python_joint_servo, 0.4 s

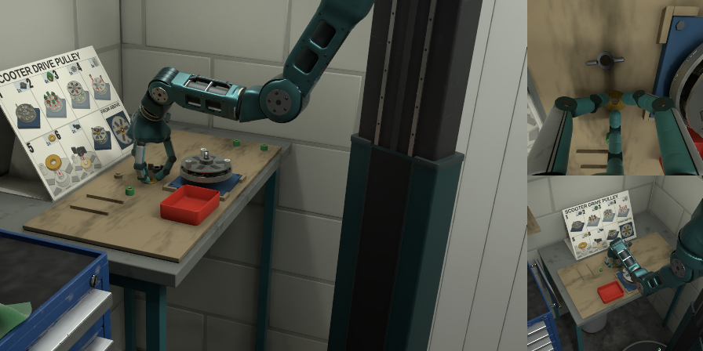R joints 61 20 75 -21 -61 -147, 276 -432 28, 0 0 -100, 0 100 0, 23, tips 0 -19 150, 18 10 150, -17 10 150. Torso joints 845. Base. Camera 1057 730 594, -66 -66 -37, -72 69 6
arm.servo_j([1.073, 0.346, 1.317, -0.359, -1.060, -2.567])
arm.gripper.move(0.023)
arm.move_thumb(0.000, -0.019, 0.150)
arm.move_index(0.018, 0.010, 0.150)
arm.move_middle(-0.017, 0.010, 0.150)
torso.move(0.845)
base.move(0.000, 0.000, 0.000)

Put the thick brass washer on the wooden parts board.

arm.servo_j([1.059, 0.513, 1.208, -0.356, -1.120, -2.577])
arm.gripper.move(0.008)
arm.move_thumb(0.000, -0.013, 0.147)
arm.move_index(0.006, 0.003, 0.144)
arm.move_middle(-0.006, 0.004, 0.145)
